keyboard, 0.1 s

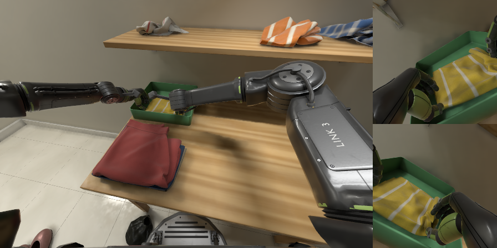R -42 405 505, -12 96 27, 18 -25 95, 27, tips 15 26 125, 21 68 125, 4 67 125, -12 68 122, -28 71 109. L -218 409 537, 20 96 21, -17 24 -95, 27, tips 15 -26 124, 21 -68 126, 4 -68 125, -12 -68 122, -28 -70 109. Base. Head 0 46. Camera 471, 0 72 69, 100 0 0

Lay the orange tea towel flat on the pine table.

R> d1 r8 s2 i1 l1 x1 L> r9 s3 i1
